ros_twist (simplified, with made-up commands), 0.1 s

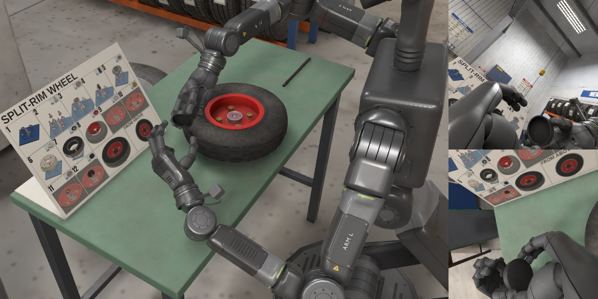R 494 220 226, -24 95 -17, 56 -1 -83, 45, tips 15 16 124, 23 76 125, 7 76 125, -10 42 56, -22 41 51. L 482 275 216, 26 -95 17, -79 -31 -52, 64, tips 15 -7 124, 23 -86 126, 6 -86 125, -10 -40 66, -22 -39 59. Base. Camera 42 1039 940, 29 -69 -66, -92 -39 0

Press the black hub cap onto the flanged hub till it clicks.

right_twist: {linear: {x: -0.011, y: -0.083, z: -0.017}, angular: {x: -0.35, y: -0.19, z: 0.15}}
right_gripper: {position: 0.031}
right_thumb: {thumb_x: 0.000, thumb_y: 0.000, thumb_z: 0.000}
right_index: {index_x: 0.000, index_y: 0.000, index_z: 0.000}
right_middle: {middle_x: 0.000, middle_y: 0.000, middle_z: 0.000}
right_ring: {ring_x: 0.000, ring_y: 0.000, ring_z: 0.000}
right_little: {little_x: 0.000, little_y: 0.000, little_z: 0.000}
left_twist: {linear: {x: -0.046, y: 0.089, z: -0.019}, angular: {x: 0.39, y: 0.17, z: 0.05}}
left_gripper: {position: 0.064}
left_thumb: {thumb_x: 0.000, thumb_y: 0.000, thumb_z: 0.000}
left_index: {index_x: 0.000, index_y: 0.000, index_z: 0.000}
left_middle: {middle_x: 0.000, middle_y: 0.000, middle_z: 0.000}
left_ring: {ring_x: 0.000, ring_y: 0.000, ring_z: 0.000}
left_little: {little_x: 0.000, little_y: 0.000, little_z: 0.000}
cmd_vel: {linear: {x: 0.000, y: 0.000}, angular: {z: 0.00}}
